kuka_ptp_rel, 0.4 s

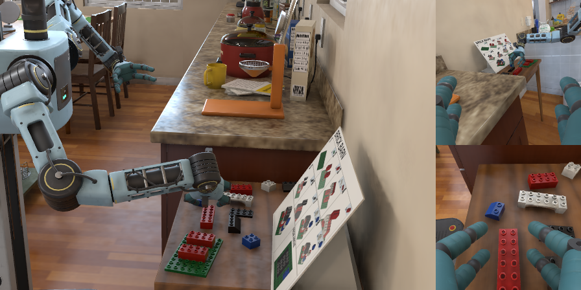R joints 27 44 -21 84 96 -81 17, 511 -219 68, 10 76 -65, 99 -13 0, 44, tips 18 -31 131, 19 30 131, -19 30 131, -19 -30 131. L joints 30 128 -80 120 23 79 117, 283 339 242, 42 -91 -7, -89 -40 -21, 112, tips 19 66 131, 19 -66 131, -19 -66 131, -19 66 131. Torso joints 631. Base. Camera 432 -1496 682, 7 94 -35, 100 -7 3

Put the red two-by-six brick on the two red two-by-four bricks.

R: PTP_REL {A1 -0.71, A2 -1.75, A3 -0.94, A4 -3.37, A5 -0.90, A6 1.06, A7 -3.65}
R: GRIP(34.5)
R: SET_thumb({thumb_x 0.0, thumb_y 8.2, thumb_z 0.0})
R: SET_index({index_x 0.0, index_y -4.4, index_z -0.1})
R: SET_middle({middle_x 0.0, middle_y -4.4, middle_z 0.0})
R: SET_ring({ring_x 0.0, ring_y 7.8, ring_z -0.1})
